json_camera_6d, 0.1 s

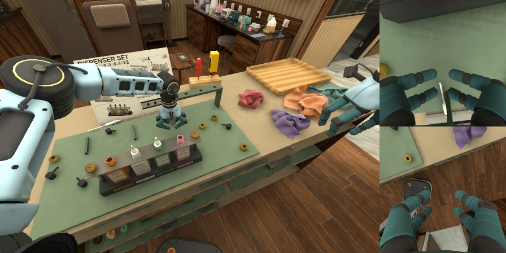R 397 -1 388, 0 66 75, 100 -5 4, 43, tips 19 -30 131, 19 30 131, -19 30 131, -19 -30 131. L -79 2 661, -1 66 75, -98 14 -14, 17, tips 19 17 109, 19 -16 109, -19 -16 109, -19 16 109. Base. Camera 546, 0 -67 -75
{"right": {"position": [0.397, -0.001, 0.388], "rotation": [-0.063, -0.746, 0.663, 0.998, -0.049, 0.039], "gripper": 0.043, "thumb": [0.019, -0.030, 0.131], "index": [0.019, 0.030, 0.131], "middle": [-0.019, 0.030, 0.131], "ring": [-0.019, -0.030, 0.131]}, "left": {"position": [-0.079, 0.002, 0.661], "rotation": [0.204, 0.738, -0.644, -0.979, 0.145, -0.144], "gripper": 0.017, "thumb": [0.019, 0.017, 0.109], "index": [0.019, -0.016, 0.109], "middle": [-0.019, -0.016, 0.109], "ring": [-0.019, 0.016, 0.109]}, "base": [0.000, 0.000, 0.000]}

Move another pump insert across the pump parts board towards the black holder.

{"right": {"position": [0.397, -0.001, 0.388], "rotation": [-0.063, -0.746, 0.663, 0.998, -0.049, 0.039], "gripper": 0.044, "thumb": [0.019, -0.030, 0.131], "index": [0.019, 0.030, 0.131], "middle": [-0.019, 0.030, 0.131], "ring": [-0.019, -0.030, 0.131]}, "left": {"position": [-0.071, 0.005, 0.669], "rotation": [0.212, 0.743, -0.635, -0.977, 0.157, -0.143], "gripper": 0.016, "thumb": [0.019, 0.017, 0.109], "index": [0.019, -0.016, 0.109], "middle": [-0.019, -0.016, 0.109], "ring": [-0.019, 0.016, 0.109]}, "base": [0.000, 0.000, 0.000]}
